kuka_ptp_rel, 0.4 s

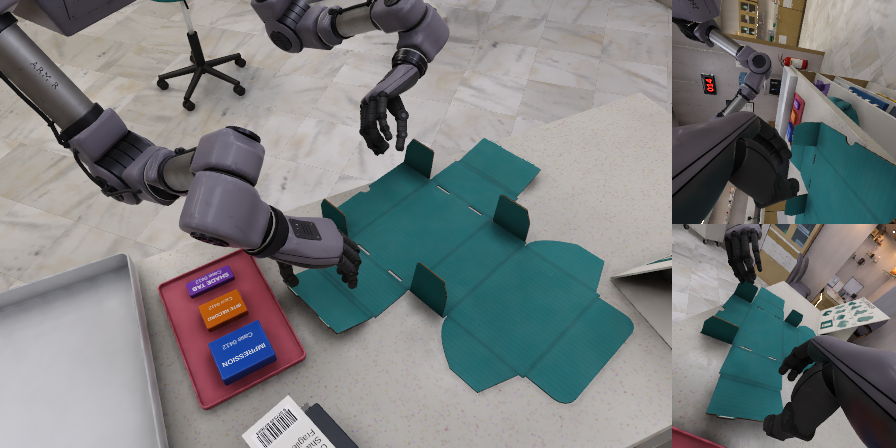R joints 23 -7 101 24 -101 -46, 534 -140 875, 0 0 -100, 54 84 0, 56, tips 15 11 124, 24 83 125, 5 82 125, -14 83 122, -36 83 109. L joints 10 18 107 82 -91 -112, 480 153 877, 52 -51 -68, 54 82 -20, 26, tips 15 -26 124, 22 -67 125, 5 -67 126, -13 -68 122, -33 -69 109. Torso joints 430. Base. Camera 845 -463 1487, -42 51 -75, 82 57 -6

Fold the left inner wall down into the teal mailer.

R: PTP_REL {A1 -0.01, A2 0.13, A3 0.05, A4 0.10, A5 -0.04, A6 0.02}
R: GRIP(57.1)
L: PTP_REL {A1 -0.03, A2 -0.15, A3 0.03, A4 -0.11, A5 -0.02, A6 0.01}
L: GRIP(26.4)
SET_base({forward 18.0, left -11.5, turn_left 11.41})
